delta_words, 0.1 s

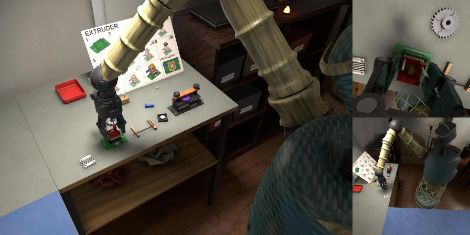R -215 832 815, 0 100 -1, 83 0 55, 55. Base. Camera 895, 2 68 73, 100 -2 0

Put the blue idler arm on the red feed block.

R up 30 tipaway 0 B500500500
